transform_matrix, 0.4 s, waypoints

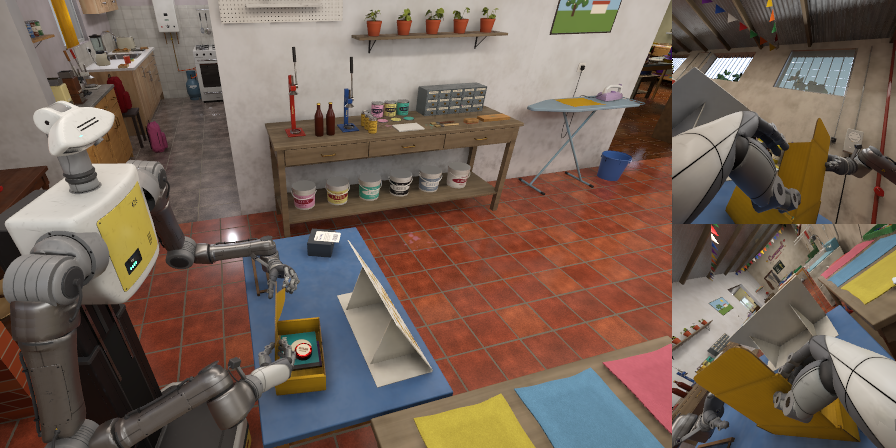R 489 -115 960, -15 95 -27, 98 12 -14, 7, tips 17 41 132, 25 64 134, 6 64 134, -11 63 131. L 462 147 929, -8 -98 -16, -79 16 -59, 59, tips 12 -13 134, 25 -88 136, 7 -89 136, -11 -89 132. Base. Camera 646 -816 1821, 2 84 -54, 100 -2 0
right matrix: 0.101 0.983 -0.154 0.489 0.283 0.120 0.952 -0.115 0.954 -0.139 -0.266 0.960; gripper: 0.007; thumb: 0.017 0.041 0.132; index: 0.025 0.064 0.134; middle: 0.006 0.064 0.134; ring: -0.011 0.063 0.131
left matrix: -0.606 -0.791 -0.082 0.462 -0.079 0.163 -0.983 0.147 0.792 -0.589 -0.161 0.929; gripper: 0.059; thumb: 0.012 -0.013 0.134; index: 0.025 -0.088 0.136; middle: 0.007 -0.089 0.136; ring: -0.011 -0.089 0.132
base: 0.000 0.000 0.000

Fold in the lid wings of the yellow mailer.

right matrix: 0.101 0.983 -0.154 0.489 0.283 0.120 0.951 -0.114 0.954 -0.140 -0.266 0.956; gripper: 0.000; thumb: 0.011 0.046 0.130; index: 0.025 0.058 0.133; ring: -0.011 0.061 0.131
left matrix: -0.559 -0.827 -0.063 0.469 -0.080 0.129 -0.988 0.138 0.825 -0.547 -0.138 0.930; thumb: 0.013 -0.013 0.134
